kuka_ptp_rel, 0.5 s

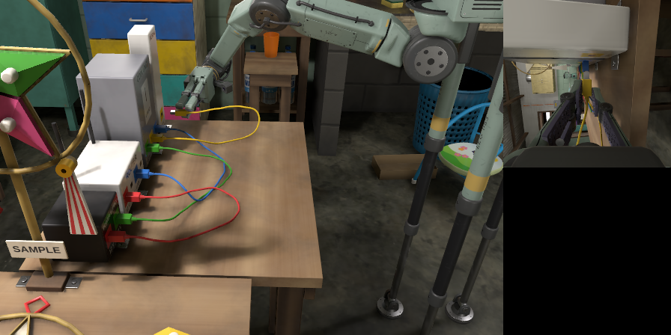R joints 9 108 145 77 -82 -115 -58, 789 -62 850, 22 97 -14, -1 -14 -99, 15. Torso joints 613. Base. Camera 579 1016 1387, 3 -83 -55, -100 -4 0

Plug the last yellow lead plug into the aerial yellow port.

PTP_REL {A1 0.46, A2 -0.70, A3 0.21, A4 -0.70, A5 0.60, A6 -0.25, A7 0.12}
GRIP(0.4)
